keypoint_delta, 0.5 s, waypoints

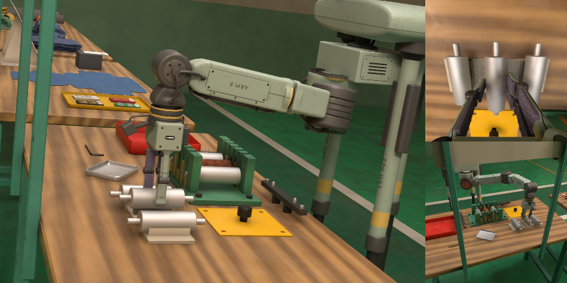R -57 413 1342, 0 100 0, -33 0 94, 39. Base. Camera 474, 3 22 98, 99 -13 0

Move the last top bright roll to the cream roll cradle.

R500501501486499537512499463 B500500500
